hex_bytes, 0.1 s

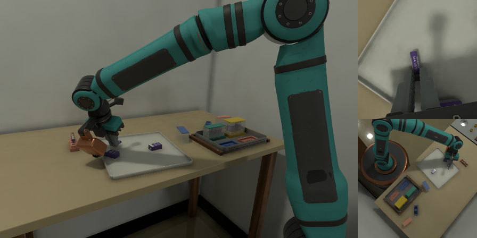R -215 337 770, 17 88 45, 94 0 -35, 9. Camera 367, 2 29 96, 100 -6 0

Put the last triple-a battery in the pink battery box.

8167E67BC7BF78588BFFF
